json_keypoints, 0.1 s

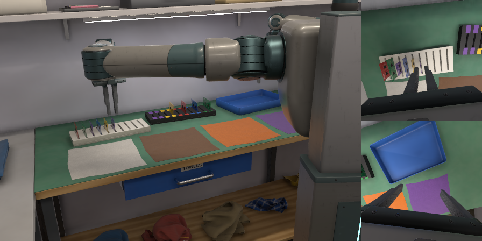R 668 29 160, 0 0 -100, 0 -100 0, 128. L 450 738 101, 0 -1 -100, 45 -89 1, 20. Base. Camera -877 389 534, 94 5 -34, 4 -100 -4
{"right": {"points": [668.7, 28.8, 279.6, 668.5, 102.6, 159.5, 668.4, -45.4, 159.8]}, "left": {"points": [449.6, 738.7, 221.0, 458.9, 720.4, 101.1, 441.0, 755.7, 100.9]}, "base": [0.0, 0.0, 0.000]}

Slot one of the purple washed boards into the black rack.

{"right": {"points": [668.7, 28.7, 279.6, 668.5, 102.6, 159.6, 668.5, -45.4, 159.7]}, "left": {"points": [447.5, 742.6, 212.6, 456.7, 724.8, 92.7, 438.8, 760.0, 92.6]}}
